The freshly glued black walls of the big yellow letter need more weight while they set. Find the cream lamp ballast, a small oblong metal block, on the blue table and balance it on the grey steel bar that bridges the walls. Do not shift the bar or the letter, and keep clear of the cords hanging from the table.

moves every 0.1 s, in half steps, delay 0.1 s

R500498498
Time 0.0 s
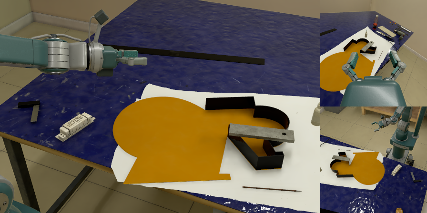C536 R487619456594518528532473409070

B503496506
B511485521
B521472539
R512500496 B528463551
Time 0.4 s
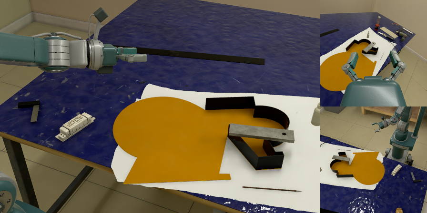C536 R489619463592518534537472411070

B529461553
B524468545
B514482528
hold
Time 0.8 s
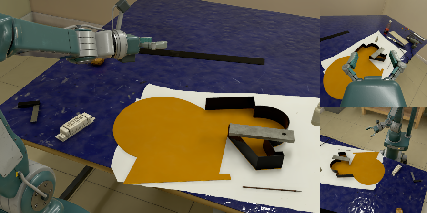C536 R499620477587519545549473417070

hold
hold
hold
hold
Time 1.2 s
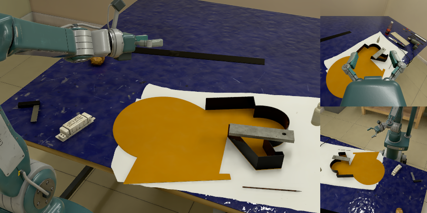C536 R494619478587518545549473417070

hold
R492512514500500504500 B500501500
R480526532498498510500
R465542550496494514500
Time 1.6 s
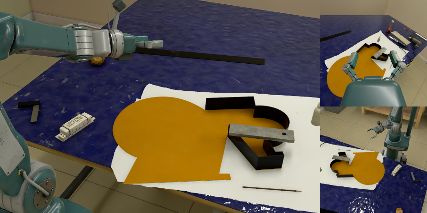C536 R493622481586521546550474417070

R457554556494492516500
R449564555492492516500
R443568553492492518500
R437570547494492518500
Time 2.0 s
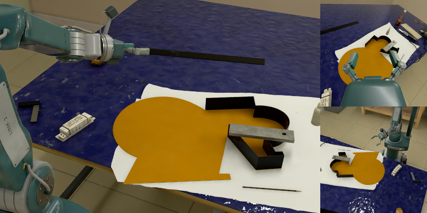C536 R482636493580534549558476422070

R436570537494492518500
R434572529494492518500
R432572523494494520500
R430572517494494520500
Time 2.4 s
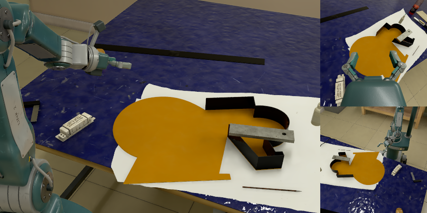C536 R469650500574545551564480425070

R426572513492492520500
R426570507492492520500
R426572503494492520500
R426574501494492520500
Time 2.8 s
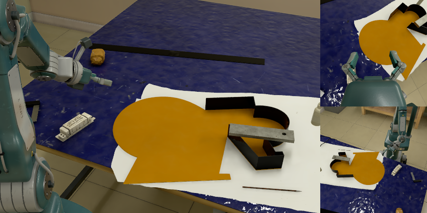C536 R451668503562559552570487430070

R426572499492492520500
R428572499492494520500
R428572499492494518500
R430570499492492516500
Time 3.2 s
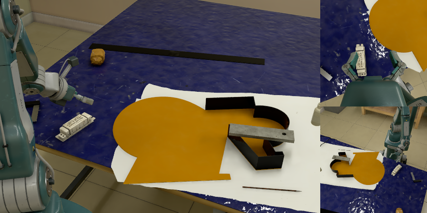C536 R437683503552569551574492434070

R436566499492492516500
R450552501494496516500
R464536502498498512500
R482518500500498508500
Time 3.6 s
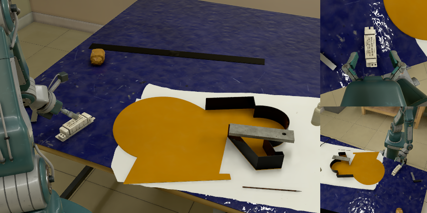C536 R423697504542577549578498437070

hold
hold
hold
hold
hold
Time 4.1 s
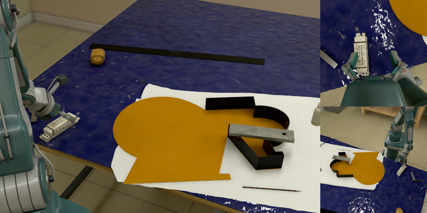C536 R422698504540577549578499437070

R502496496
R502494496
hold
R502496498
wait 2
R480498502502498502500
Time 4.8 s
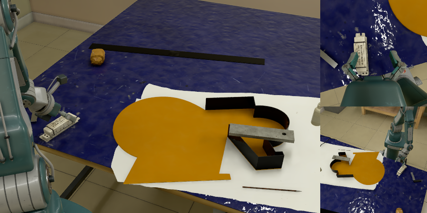C536 R423697504540577549578499438070

R458504510504496502500
R452526517502496502500
R462548522500496500500
R482552518498498500500
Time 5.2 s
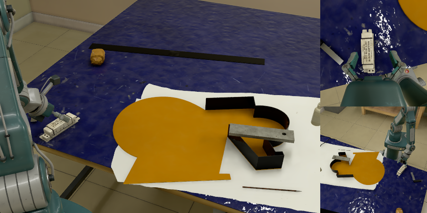C536 R414702507538577551580501439070

R502544512498502500500
R508532508
R506522504
R504508500
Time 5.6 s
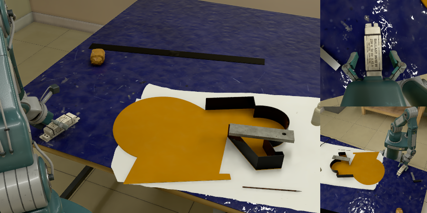C536 R414711510539578549579499439070

hold
R502496498
R502498498500500500460
R502498498500500500460
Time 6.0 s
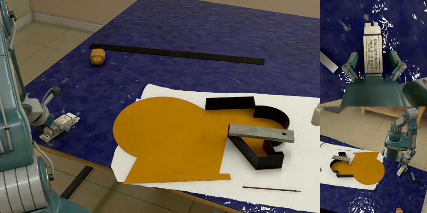C536 R414712510539578550579500439070

R500496498500500500460
R500496498500500500460
R502498498500500500460
hold
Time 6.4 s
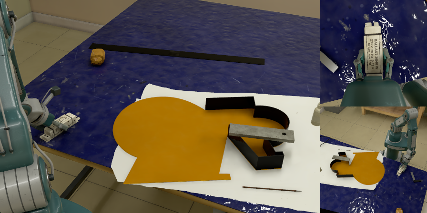C536 R414712510539578549579499439037

hold
hold
R502480498
R504460498
R512434496504502500500
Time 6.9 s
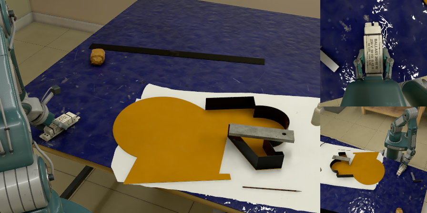C536 R414710510539578549579499439037

R522414492506504500500
R544410484506508500500
R566416479506514500500
R582432475502518500500
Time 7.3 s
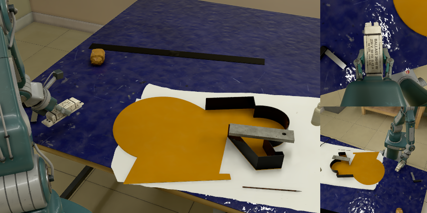C536 R423691507541576550575502434037

R592444473500520500500
R596458469498520498500
R600468467498522498500
R602476469498524500500
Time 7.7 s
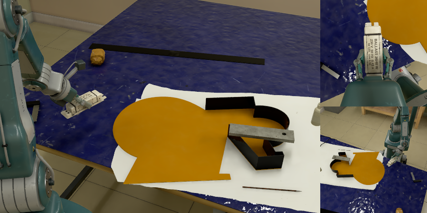C536 R444682501549576543565501424037

R604482467496524500500
R606486467496524500500
R604490467498524500500
R606492467498524500500
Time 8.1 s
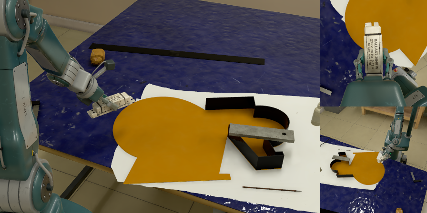C536 R466680495555577532550500414037

R604496467498524500500
R604498467498524502500
R606498467500524502500
R604498469500522500500
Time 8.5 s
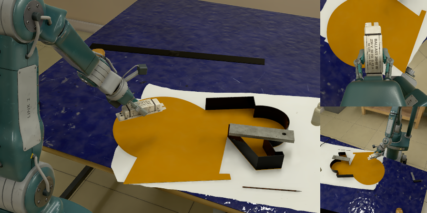C536 R486680489558579522537499407037

R604498469500524498500
R604498469500524498500
R604498467500522500500
R604498467500522500500
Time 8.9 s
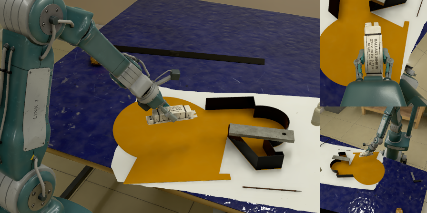C536 R511681481561579511518499402037

R604498469500524498500
R602498469500522498500
R602498469500522498500
R604498469500524498500
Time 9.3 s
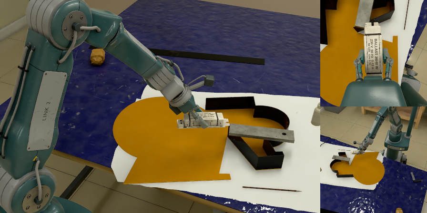C536 R534682474562578500502499400037

R604498469502522496500
R600498469502520496500
R594498471500520498500
R576498479500518500500
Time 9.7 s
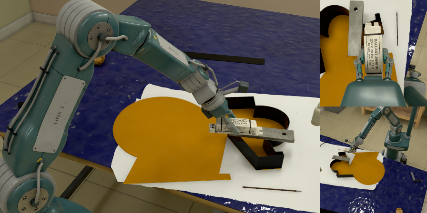C536 R556682467562578490486499401037

R554496485500512500500
R528494492500506498500
hold
hold
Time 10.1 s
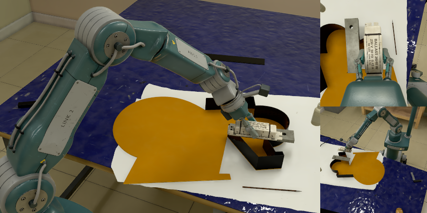C536 R564682465562577487480499402037

hold
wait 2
R496496500
R494494500
hold
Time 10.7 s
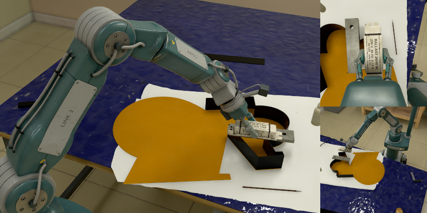C536 R563683466562577487480500402037

hold
hold
R508498514500500502500
R520502534
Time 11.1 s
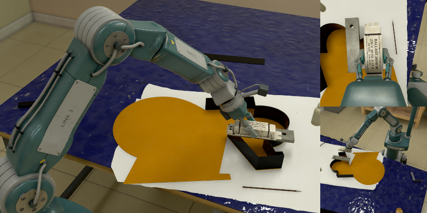C536 R563682466562577487480499402037

R529506554
R535512562500500498500
R533522556
R526528542
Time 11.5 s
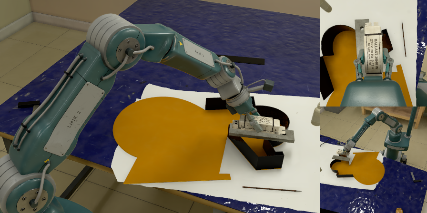C536 R571686478561578486480499402037

R512524524
R502520508
R498514500
R496512498
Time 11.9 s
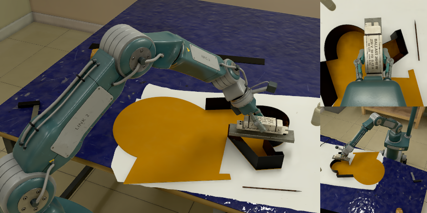C536 R574692482562578487480499402037

R496508500500498500500
R496506500
hold
hold
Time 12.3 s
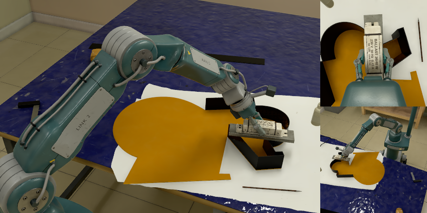C536 R574694482562578487480499402037

R498504498500500500533
hold
hold
hold
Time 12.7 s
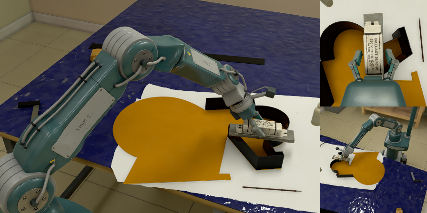C536 R574695482562578487480499402061

hold
hold
R494484498
R490464500498502500500
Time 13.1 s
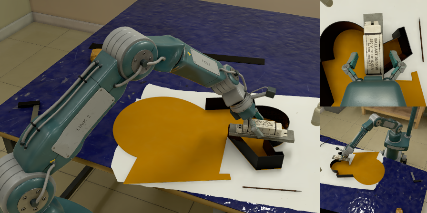C536 R573695482562578487480499402070

R482442504498502498500
R472422506500500494500
R464410506500498494500
R460410506500498496500
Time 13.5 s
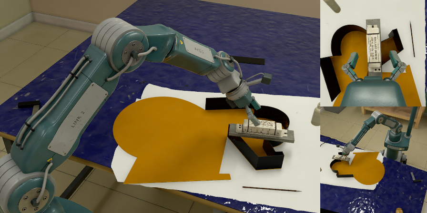C536 R568680483564576487480499402070

R460424506500500496500
R468442506
R478464502
R490482500
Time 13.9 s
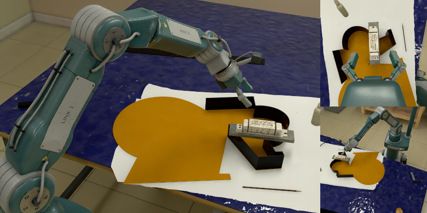C536 R561667485565574487480500402070

hold
hold
hold
hold
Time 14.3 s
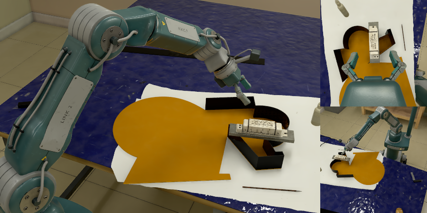C536 R561667485565575487480500402070

hold
hold
hold
hold
